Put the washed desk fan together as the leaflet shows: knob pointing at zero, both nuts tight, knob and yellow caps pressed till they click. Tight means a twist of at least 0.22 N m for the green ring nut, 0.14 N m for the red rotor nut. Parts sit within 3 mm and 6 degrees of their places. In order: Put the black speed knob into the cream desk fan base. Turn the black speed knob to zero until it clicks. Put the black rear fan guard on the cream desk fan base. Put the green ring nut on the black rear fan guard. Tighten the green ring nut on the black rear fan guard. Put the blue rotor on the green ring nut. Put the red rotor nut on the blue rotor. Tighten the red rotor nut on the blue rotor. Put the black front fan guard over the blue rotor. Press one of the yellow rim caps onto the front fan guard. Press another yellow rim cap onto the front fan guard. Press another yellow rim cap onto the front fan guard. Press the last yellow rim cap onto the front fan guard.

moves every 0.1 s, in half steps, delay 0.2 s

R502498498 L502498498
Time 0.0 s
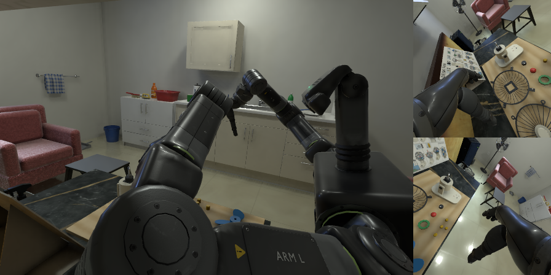C515 R517548455500600500410500543096t515488623i521606624m504606625r487607622l472604602e597533487 L479559371500600500590500457096t515512623i521394624m504394625r487393622l472396602e488534285

hold
Li501500500r500511501l500502501
Li502500500m501500500r500542494l502524507
Li502500500m502500500r502564467l506554496
Lr503551448l507561468
Lr502524456l504538454
Lr501504479l502511463
Ll500500484
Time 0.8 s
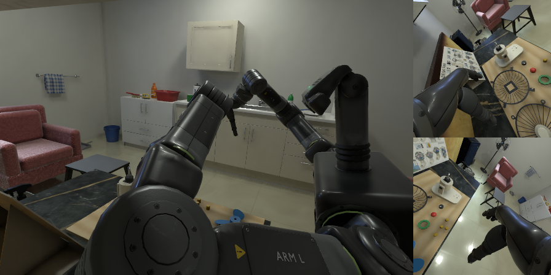C515 R517548455500600500410500544096t515488623i521606624m504606625r487607622l472604602e597533487 L479559371500600500590500457096t515512623i523394624m506394625r489457591l477450598e488534285

Lr500499495l501500494
hold
Ri501500500r500489501l500498501
Ri502500500m501500500r500458494l502476507
Rm502500500r502437467l506446496
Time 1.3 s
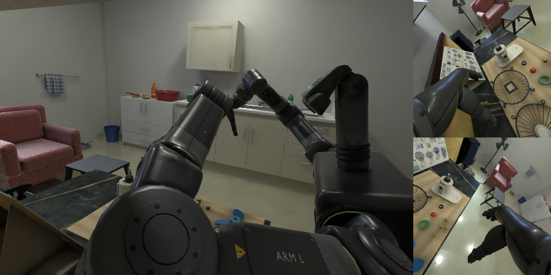C515 R517548455500600500410500544096t515488623i521606624m504606625r487607622l472604602e597533487 L479559371500600500590500456096t515512623i523394624m506394625r490460567l479461560e488534285

Rm502500500r503449447l507439468
Ri501500500r502476456l505461455
Rr501496479l501489465
Rl500501483
Rr500500498
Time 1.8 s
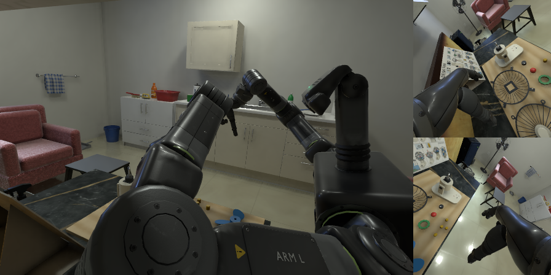C515 R517548455500600500410500544096t515488623i523605624m506606625r490540574l479538577e597533487 L479559371500600500590500456096t515512623i523394624m506394625r490460566l479461559e488534285

Rr500501496l501500497 B499497503
B498490513
Rr500500498 B497479526
Rr500500499 B495469538
B493460549
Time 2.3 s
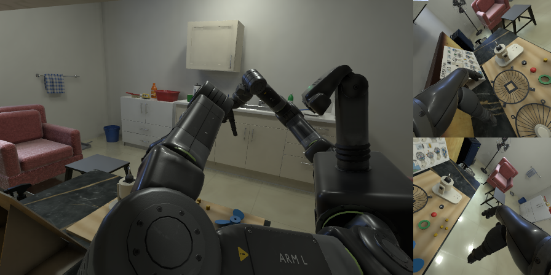C515 R517548455500600500409500542096t515488623i524605624m506606625r490540567l479539560e596533489 L479559370500600500591500458096t515512623i523394624m506394625r490460566l479461559e490534285

B493451559
B493444567
B492440573
B492437577
B492435579
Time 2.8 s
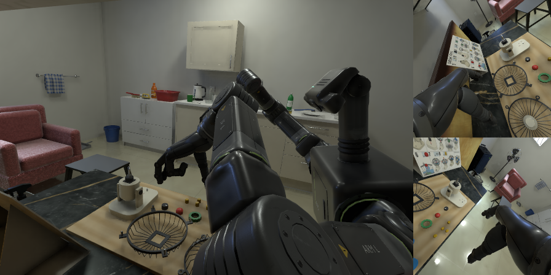C515 R511548456500600500403500524096t515488623i524605624m506606625r490540566l479539560e583533505 L491559366500600500597500476096t515512623i523394624m506394625r490460566l479461559e516534285

B492436577
B492439575
B492443570
B493449562
B494457553
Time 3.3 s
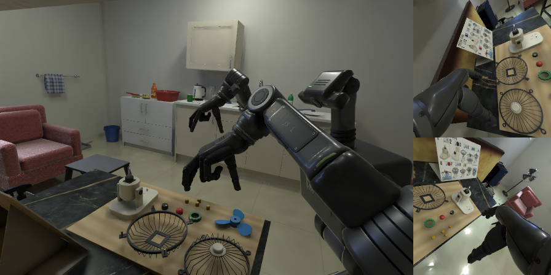C515 R502548457500600500400500496096t515488623i524605624m506606625r490540566l479539560e557533522 L508559364500600500600500504096t515512623i523394624m506394625r490460566l479461559e555534293

B495466543
B496476530
B497485518
B499494508
B500495506
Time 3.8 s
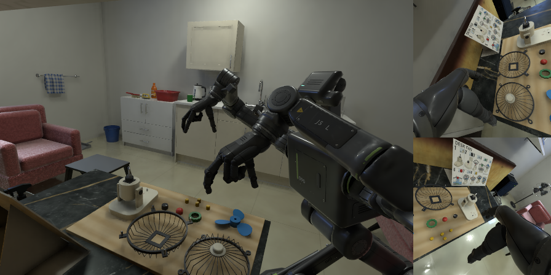C515 R496548455500600500402500478096t515488623i524605624m506606625r490540566l479539560e538533529 L518559366500600500598500522096t515512623i523394624m506394625r490460566l479461559e579534303

B501489511
B501480519
B502473526
B503466533
B504459540
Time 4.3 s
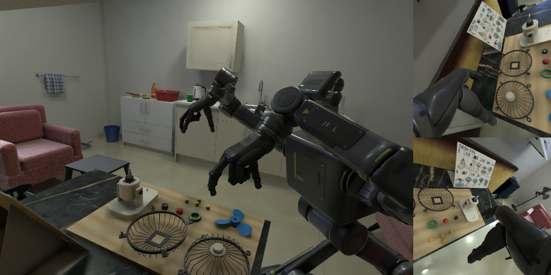C515 R494548454500600500404500474096t515488623i524605624m506606625r490540566l479539560e532533531 L520559365500600501596500526096t515512623i523394624m506394625r490460566l479461559e583534307

B505454547
B506449552
B506444556
B506440560
B507436565
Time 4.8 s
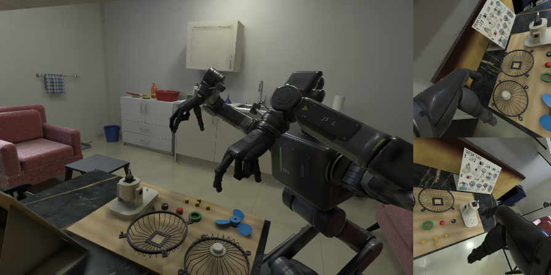C515 R483548455500600500409500459096t515488623i524605624m506606625r490540566l479539560e509533537 L523559371500600500591500541096t515512623i523394624m506394625r490460566l479461559e594534323

B508433568
B509431569
B509429571
B509428572
B509430571
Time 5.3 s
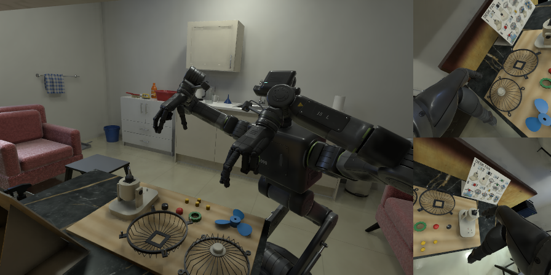C515 R468548452500600500421500439096t515488623i524605624m506606625r490540566l479539560e473533537 L526559380500600500579500561096t515512623i523394624m506394625r490460566l479461559e606534350

B509430571
B508432568
B508434565
B508437564
B507441559
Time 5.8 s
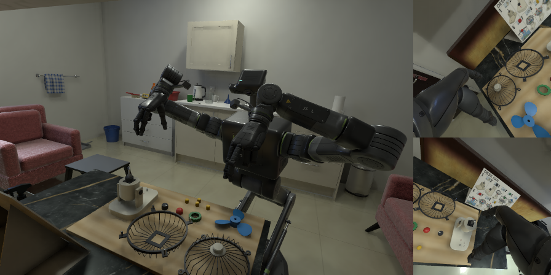C515 R451548444500600500440500420096t515488623i524605624m506606625r490540566l479539560e435533529 L526559391500600500560500580096t515512623i523394624m506394625r490460566l479461559e612534382

B506446555
B505451549
B504456544
B503462537
B503469532
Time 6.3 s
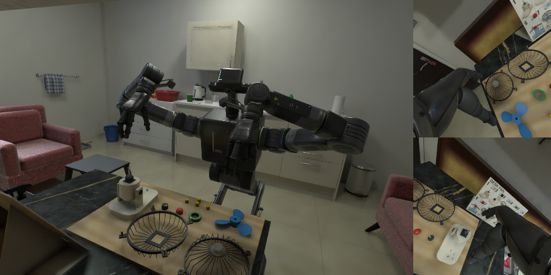C515 R440548435500600500458500409096t515488623i524605624m506606625r490540566l479539560e406533514 L524559398500600500542500591096t515512623i523394624m506394625r490460566l479461559e610534409

B502475525
B501483517
B501490510
hold
hold
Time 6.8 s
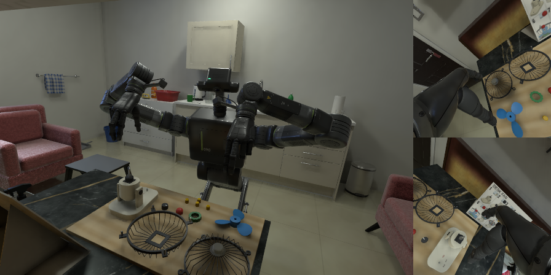C515 R434548430500600500468500405096t515488623i524605624m506606625r490540566l479539560e393533504 L523559402500600500532500595096t515512623i523394624m506394625r490460566l479461559e607534422

hold
hold
hold
R500494502 L500494502
R502482504e501498492 L502484504e494504494
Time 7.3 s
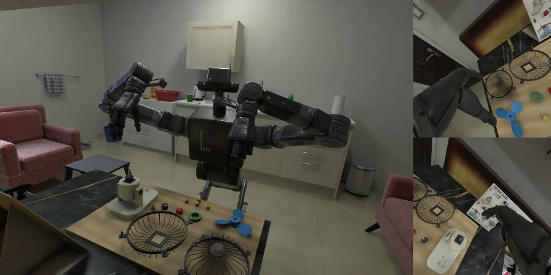C515 R435548429500600500469500405096t515488623i524605624m506606625r490540566l479539560e392533504 L523559402500600500531500595096t515512623i523394624m506394625r490460566l479461559e607534423

R504466506498500500500e503490490 L502466506498500500500e490500495
R505452508e505480492 L502452506e488490497
R503444508e509472489 L502444506e486484499
R500444504e510466493 L502446502e488478503
R502448500e510460499 L500450500e492472507
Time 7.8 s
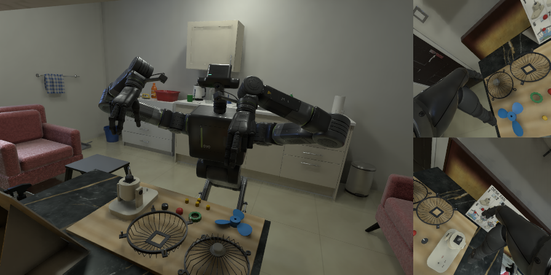C515 R435542430500600499469499405096t515488623i524605624m506606625r490540566l479539560e392531502 L523553403500600499531501595096t515512623i523394624m506394625r490460566l479461559e605533422

R502462500e506466504 L502462500e496474506
R500466500e506470502 L502466502e496478506
R500460500e506466502 L500460500e494474506
R502452500e508458503 L500452500e495468508
R502454502e508458503 L500454502e492470507
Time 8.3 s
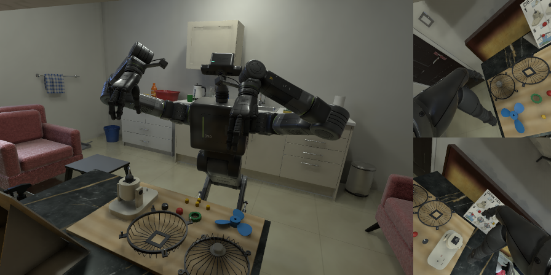C515 R435530430500600500469500405096t515488623i524605624m506606625r490540566l479539560e395522502 L524541403500600499531501595096t515512623i523394624m506394625r490460566l479461559e603527423

R500460500e506464502 L502460502e494476504
R500460498e506466500 L500462500e492478505
R500460498e506464500 L500460498e490478505
R500466500e504466504 L500466498e492482505
R500482500500500500500 L500482500502500500500e492496501
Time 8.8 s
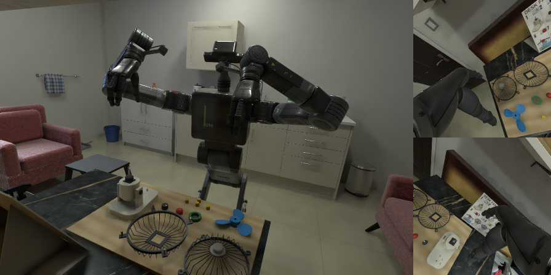C515 R435519430500600499469500405096t515488623i524605624m506606625r490540566l479539560e396512503 L523530403500600499531501595096t515512623i523394624m506394625r490460566l479461559e601519425

Le490510497
L502502500
R502496500
hold
hold
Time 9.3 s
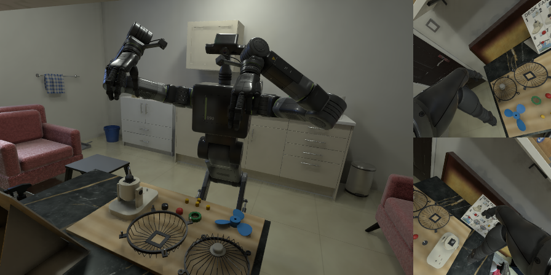C515 R434516429500600500469500405096t515488623i524605624m506606625r490540566l479539560e397508503 L523527402500600501531499595096t515512623i523394624m506394625r490460566l479461559e599519425

hold
R502498504
R508502501502500496500 L500496502
R518506499501500488500
R528510498501500480500
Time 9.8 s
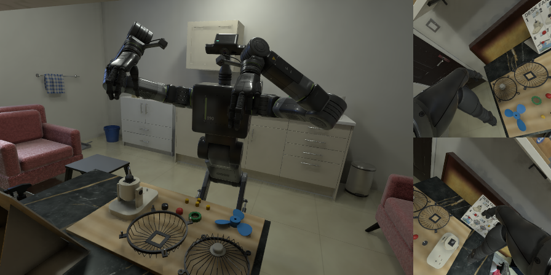C515 R435515429500600500469500405096t515488623i524605624m506606625r490540566l479539560e397508503 L523526402500600500531500595096t515512623i523394624m506394625r490460566l479461559e599518425

R538514502500500474500e496504506
R546516503502502468500e495502510
R556516504503504460500e495504510
R567518506507506451500e495508508
R571514507510508443500e495512508
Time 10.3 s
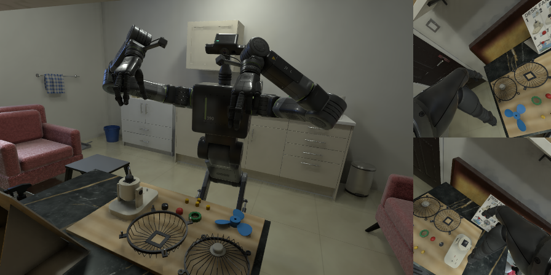C515 R443519429518598501469507405096t515488623i524605624m506606625r490540566l479539560e396509503 L523526402500600500531500595096t515512623i523394624m506394625r490460566l479461559e599518425

R579506511516510435500e493514511
R581502517521516428500e493516512
R581490519527520422500e491512515
R579482517537524415500e489514517
R573470513546530409500e489512519
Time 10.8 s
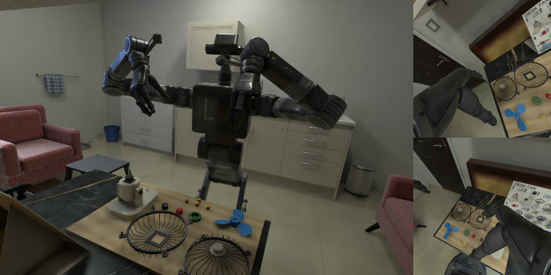C515 R463521431565576507471533410096t515488623i524605624m506606625r490540566l479539560e395512506 L523526402500600500531500595096t515512623i523394624m506394625r490460566l479461559e599518424

R561462508554534406500e491516517
R544452499562538402500e489518521
R525448488572540399500e489516523
R504450476581542396500e491516521
R483456461587544394500e490516525
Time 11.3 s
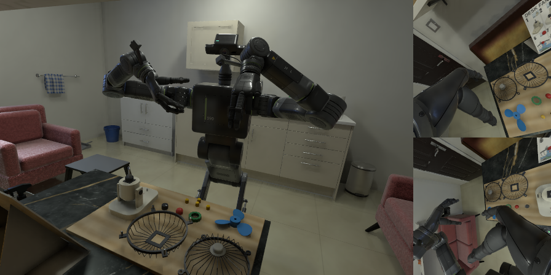C515 R482511433600504499496580440096t515488623i524605624m506606625r490540566l479539560e393515510 L523526402500600500531500595096t515512623i523394624m506394625r490460566l479461559e599518424

R461468448591546394500e491516523
R440480442593546394500e492514525
R424498439591544396500e492514525
R412514440587546396500e493510522
R402530446584548400500
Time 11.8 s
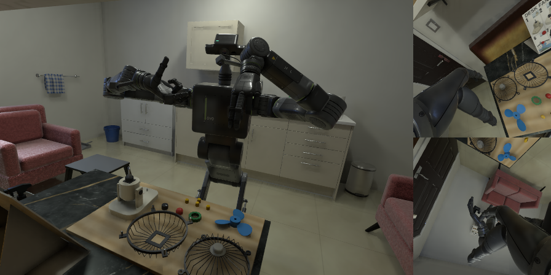C515 R474499420559446440565576495096t515488623i524605624m506606625r490540566l479539560e390519516 L523526402500600500531500595096t515512623i523394624m506394625r490460566l479461559e599518424

R399538457578548405500
R400550468572548409500
R407558482569548415500e495496522
R414566498567548419500e497494520
R425568511563546426500e495496522
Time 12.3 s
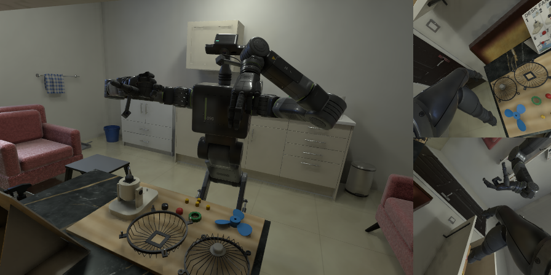C515 R446509405489487402599501489096t515488623i524605624m506606625r490540566l479539560e389520522 L523526402500600500531500595096t515512623i523394624m506394625r490460566l479461559e599518424

R435572524562544434500e495498522
R448572535560542438500 L502498502
R461570547556540444500
R473570552555538448500
R486564557553534452500
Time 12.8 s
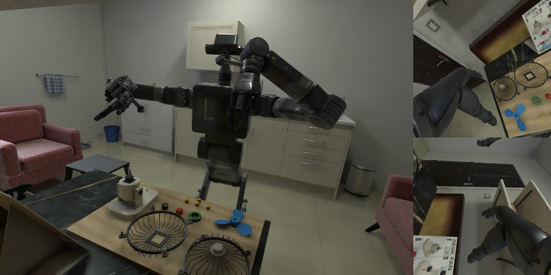C515 R426530409466555424571463441096t515488623i524605624m506606625r490540566l479539560e388519527 L523526402500600500531500595096t515512623i523394624m506394625r490460566l479461559e599518424

R494556561549530457500
R500546562546526463500
R506540560542522467500
R510532555538520473500e499492508
R509524551533516478500e499492508
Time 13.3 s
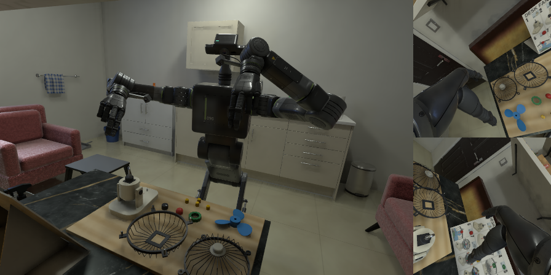C515 R423548425481592467536475410096t515488623i524605624m506606625r490540566l479539560e388519531 L523526402500600500531500595096t515512623i523394624m506394625r490460566l479461559e599518424

R511516543527512482500e498496506
R510514535523510484500e498500504
R508508526517508489500e498498502
R505504518512506493500
hold
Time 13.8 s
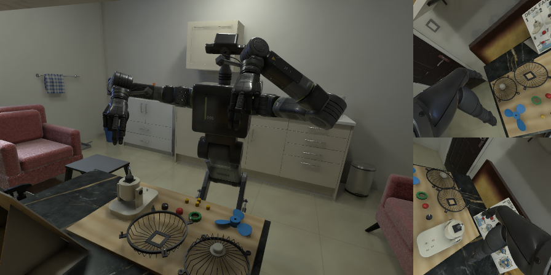C515 R425555438497600495520495402096t515488623i524605624m506606625r490540566l479539560e388519534 L523526403500600500531500595096t515512623i523394624m506394625r490460566l479461559e599518425

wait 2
R502496502
hold
R504496504
R504494504
hold
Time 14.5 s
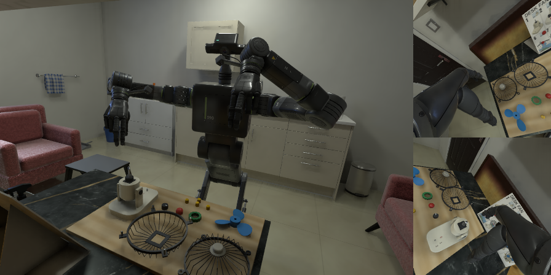C515 R426556440500600500517500401096t515488623i524605624m506606625r490540566l479539560e388518534 L523526402500600500531500595096t515512623i523394624m506394625r490460566l479461559e599518425

hold
hold
R512508505500498500500t500504501i500493501m500496500 L496510500500506500500t500496501i501507501m500504500e510502501
R523522513t500510501i500487501m500490500 L490528497500514500500t500490501i501513501m500510500e514506503
R541544521500494500500t500511501i500486501m500488500 L479556491500526500500t500489501i500514501m500512500e516524503
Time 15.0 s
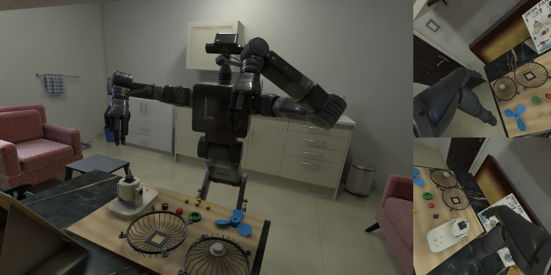C515 R426555440500600500517500401096t515488623i524605624m506606625r490540566l479539560e388518534 L523526402500600500531500595096t515512623i523395624m506394625r490460566l479461559e599518425

R558560524500492500500t500513500i500489500m500488500 L469576488500538502500t500487500i500512500m500512500e516542503
R570576523500492500500t500512500i500489500m500488500 L463594486500544502500t500488500i500511500m500512500e510562501
R571580517500492500500t500513500i500489500m500488500e500512476 L461600485498548502500t500487500i500511500m500512500e502574502
R569582508500490500500t500513500i500489500m500488500e502512464 L459602483498548502500t500487500i500511500m500512500
R568582498500490500500t500512500i500489500m500488500 L457602483500550502500t500488500i500512500m500512500
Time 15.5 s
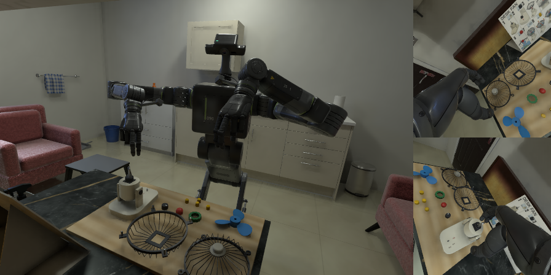C515 R439570445500600500522500403066t515506624i524585626m506588625r490540566l479539560e387522533 L516544400500600501557499582066t515494624i524416626m506412625r490460566l479461559e602525425

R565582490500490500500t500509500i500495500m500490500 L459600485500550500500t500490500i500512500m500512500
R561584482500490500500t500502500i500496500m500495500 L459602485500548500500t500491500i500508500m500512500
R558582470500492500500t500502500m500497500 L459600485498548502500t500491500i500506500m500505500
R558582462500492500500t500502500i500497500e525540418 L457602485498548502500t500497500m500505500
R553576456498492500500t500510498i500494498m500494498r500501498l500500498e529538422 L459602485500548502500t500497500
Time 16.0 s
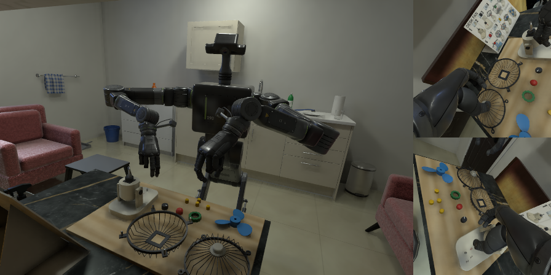C515 R455592443500600501531501405039t515519624i524573626m506574625r490540566l479539560e389527520 L504570395501600501586499551032t515478624i524432626m506431625r490460566l479461559e599541426

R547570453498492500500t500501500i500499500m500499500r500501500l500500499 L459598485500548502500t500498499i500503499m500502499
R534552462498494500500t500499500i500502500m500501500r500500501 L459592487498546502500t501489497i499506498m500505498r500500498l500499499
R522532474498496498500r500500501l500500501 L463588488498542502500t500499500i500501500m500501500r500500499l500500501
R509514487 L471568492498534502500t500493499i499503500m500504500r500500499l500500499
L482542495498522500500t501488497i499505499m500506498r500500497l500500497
